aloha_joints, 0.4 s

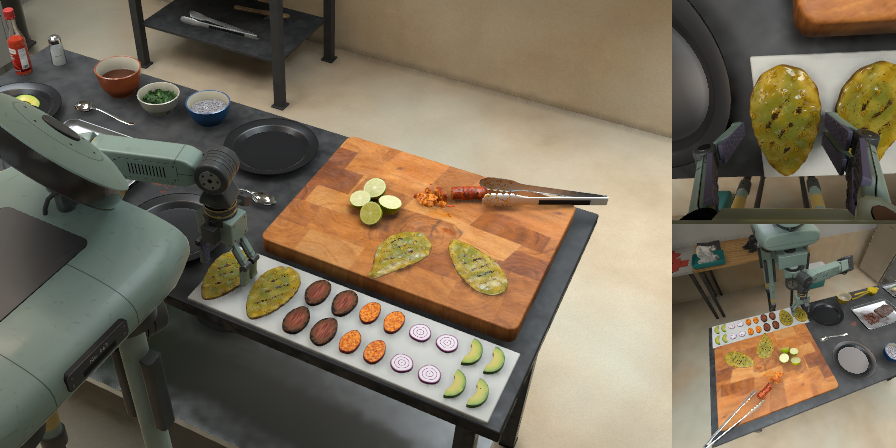R joints -71 108 61 141 56 93 -74, 480 -32 31, 0 0 -100, -4 -100 0, 95. Torso joints 534. Base. Camera -512 -810 1228, 67 36 -66, 48 -88 1
[-1.239, 1.887, 1.061, 2.469, 0.979, 1.618, -1.291, 0.79, 0.534, 0.000, 0.000, 0.000]

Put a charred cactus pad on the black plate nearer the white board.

[-1.241, 1.886, 1.084, 2.487, 0.998, 1.598, -1.313, 0.79, 0.534, 0.000, 0.000, 0.000]
